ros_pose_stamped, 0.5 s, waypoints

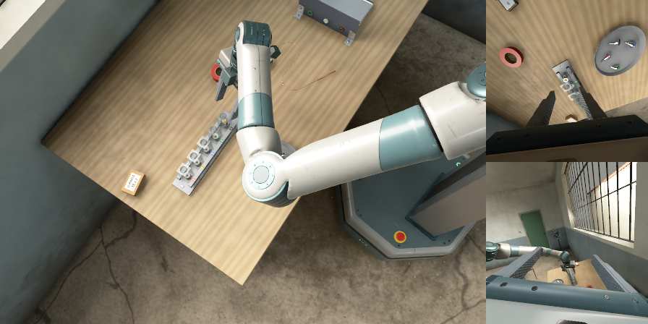R 600 -95 1379, 3 100 -7, 94 -5 -35, 128. L 575 428 937, 8 37 -92, -97 23 1, 60. Camera 159 733 2035, 24 -19 -95, -74 -67 -5
right_pose: {position: {x: 0.6001, y: -0.0952, z: 1.3790}, orientation: {x: -0.607, y: -0.409, z: -0.397, w: 0.554}}
right_gripper: {position: 0.1280}
left_pose: {position: {x: 0.5752, y: 0.4281, z: 0.9373}, orientation: {x: -0.608, y: 0.769, z: 0.123, w: 0.151}}
left_gripper: {position: 0.0597}

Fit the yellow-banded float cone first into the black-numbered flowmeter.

right_pose: {position: {x: 0.6001, y: -0.0958, z: 1.3790}, orientation: {x: -0.607, y: -0.408, z: -0.397, w: 0.554}}
left_pose: {position: {x: 0.5707, y: 0.4075, z: 1.0025}, orientation: {x: -0.609, y: 0.769, z: 0.125, w: 0.151}}
